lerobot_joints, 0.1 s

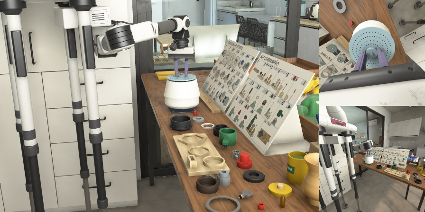R joints 104 101 -77 133 -74 92 -22, 515 -201 163, 0 0 -100, -79 61 0, 31. Torso joints 610. Base. Camera -273 -1662 527, 40 87 -29, 90 -43 -3
{"j1.pos": 104.2, "j2.pos": 100.5, "j3.pos": -77.4, "j4.pos": 132.7, "j5.pos": -73.8, "j6.pos": 92.0, "j7.pos": -22.2, "grip.pos": 28, "t1.pos": 610.2, "forward.pos": 0.0, "left.pos": 0.0, "turn_left.pos": 0.0}

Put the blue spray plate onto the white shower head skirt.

{"j1.pos": 104.2, "j2.pos": 100.2, "j3.pos": -78.1, "j4.pos": 132.9, "j5.pos": -74.5, "j6.pos": 91.6, "j7.pos": -22.1, "grip.pos": 19, "t1.pos": 610.2, "forward.pos": -0.2, "left.pos": 0.0, "turn_left.pos": 0.0}
